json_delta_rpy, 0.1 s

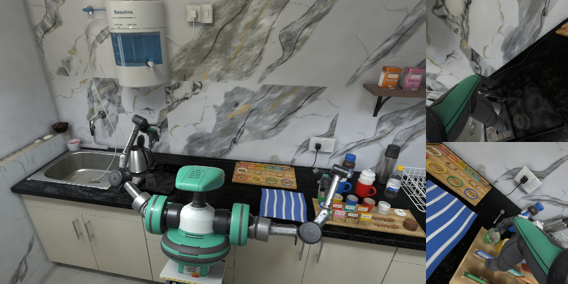R 414 -638 146, 0 1 -100, 100 -3 0, 68, tips 15 5 124, 24 86 126, 6 89 125, -10 40 66, -21 39 60. L 490 365 308, 0 0 -100, -100 0 0, 96, tips 15 12 123, 21 -106 124, 4 -106 125, -13 -107 122, -28 -104 102. Base. Camera -801 -245 1010, 88 16 -45, 18 -98 -1

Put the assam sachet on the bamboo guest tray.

{"right": {"position": {"x": -4.3, "y": -18.5, "z": -7.2}, "grip": 0.48, "thumb": {"thumb_x": -0.1, "thumb_y": 5.1, "thumb_z": -0.1}, "index": {"index_x": -0.1, "index_y": -3.4, "index_z": -0.1}, "middle": {"middle_x": 0.0, "middle_y": -3.9, "middle_z": 0.0}}}
